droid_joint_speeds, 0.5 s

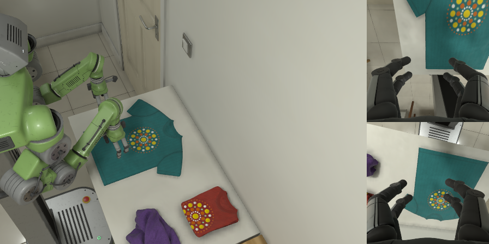R joints -28 -56 96 78 108 162 33, 329 -64 199, -1 0 -100, -22 97 0, 78, tips 18 -51 147, 18 44 147, -18 44 147, -18 -44 147. L joints 1 -61 95 83 108 162 -163, 345 202 199, 0 0 -100, 0 -100 0, 77, tips 18 50 147, 18 -43 147, -18 -43 147, -18 43 147. Torso joints 736. Base. Camera 134 -1046 1658, 28 54 -79, 91 -41 5

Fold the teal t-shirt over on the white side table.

[0.11, 0.15, -0.01, -0.17, 0.09, -0.10, -0.59, 0.62, 0.000, 0.033, 0.000, 0.000, -0.018, 0.000, 0.000, -0.018, 0.000, 0.000, 0.018, 0.000, -0.01, 0.17, 0.00, -0.19, 0.05, -0.05, 0.07, 0.63, 0.000, -0.033, 0.000, 0.000, 0.018, 0.000, 0.000, 0.018, 0.000, 0.000, -0.018, 0.000, 0.003, 0.000, 0.000, 0.000]
